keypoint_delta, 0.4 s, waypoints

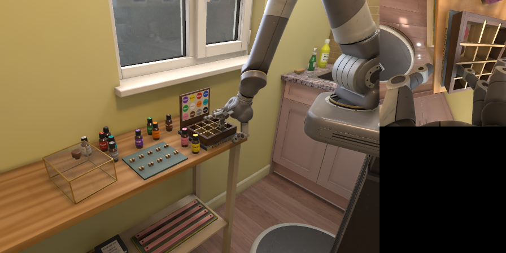R 163 499 913, -21 95 23, -63 -31 71, 47, tips 0 -33 176, 30 119 162, 0 38 180, -30 125 157. Base. Camera 543, 0 45 89, 100 1 0

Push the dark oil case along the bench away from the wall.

R505500496486493516515507484t500500500i500506494m500476493r500500500 B500500500
